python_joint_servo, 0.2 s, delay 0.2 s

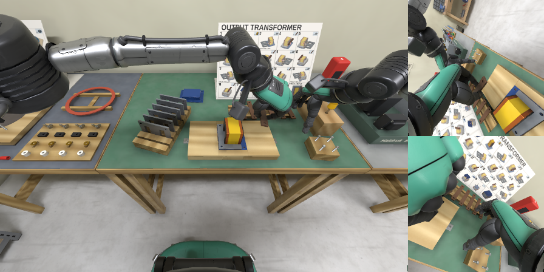R joints 44 76 -32 124 58 -71 42, 493 -296 122, 1 0 -100, 100 2 1, 90, tips 15 -6 125, 21 99 125, 4 99 126, -12 100 122, -27 97 106. L joints 105 12 -94 93 91 -47 -29, 466 -173 150, 40 -6 -92, 23 97 4, 5, tips 15 -34 124, 15 -62 125, 7 -45 63, -10 -43 56, -22 -42 51. Torso joints 223. Base. Head 0 42. Camera 147 -1 447, 63 0 -77, 0 -100 0
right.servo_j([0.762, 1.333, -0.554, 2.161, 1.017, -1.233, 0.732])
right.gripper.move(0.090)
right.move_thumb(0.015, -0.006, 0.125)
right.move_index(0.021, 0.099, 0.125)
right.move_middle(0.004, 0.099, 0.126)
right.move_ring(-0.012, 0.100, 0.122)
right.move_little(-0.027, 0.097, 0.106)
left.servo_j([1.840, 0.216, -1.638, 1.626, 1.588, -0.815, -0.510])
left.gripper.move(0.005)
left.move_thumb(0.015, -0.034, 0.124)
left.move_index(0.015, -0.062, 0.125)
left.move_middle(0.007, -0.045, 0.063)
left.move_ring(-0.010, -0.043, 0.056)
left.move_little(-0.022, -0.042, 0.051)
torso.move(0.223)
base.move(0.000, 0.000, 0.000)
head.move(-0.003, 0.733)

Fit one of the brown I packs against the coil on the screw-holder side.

right.servo_j([0.763, 1.335, -0.553, 2.161, 1.018, -1.233, 0.731])
right.gripper.move(0.091)
right.move_thumb(0.016, -0.007, 0.124)
right.move_little(-0.028, 0.100, 0.105)
left.servo_j([1.802, 0.308, -1.791, 1.906, 1.091, -0.728, 0.084])
left.gripper.move(0.000)
left.move_thumb(0.017, -0.053, 0.117)
left.move_index(0.019, -0.043, 0.118)
left.move_little(-0.021, -0.041, 0.051)
